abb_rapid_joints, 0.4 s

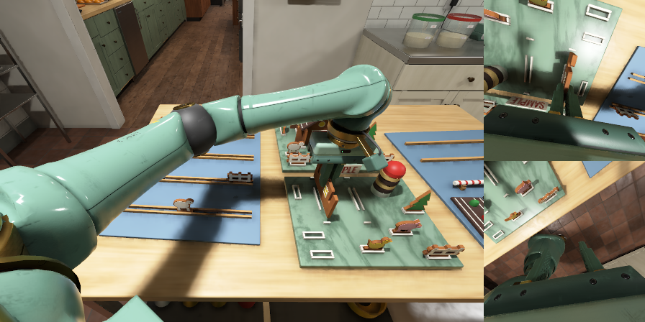R joints 113 51 -89 116 142 -118 90, 447 -215 179, 1 1 -100, 26 -96 -1, 55. L joints 86 17 -68 81 121 -132 -38, 553 78 89, 0 0 -100, -56 83 0, 6. Torso joints 264. Base. Head 34 43. Camera 166 47 463, 60 41 -68, 56 -83 0
T_ROB_R: MoveAbsJ [113.3,50.7,-88.7,115.8,141.5,-118.0,90.2], vmax, fine, tool0;
T_ROB_R: g_MoveTo 54.7;
T_ROB_L: MoveAbsJ [85.9,16.7,-68.1,81.2,121.1,-132.3,-37.8], vmax, fine, tool0;
T_ROB_L: g_MoveTo 5.9;
Set_torso [263.5];
Set_base [0.0,0.0,0.0];
Set_head [34.3,43.0];

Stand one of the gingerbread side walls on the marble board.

T_ROB_L: MoveAbsJ [85.1,17.0,-68.2,81.8,120.3,-131.8,-37.8], vmax, fine, tool0;
T_ROB_L: g_MoveTo 5.7;
Set_base [0.0,0.1,0.0];
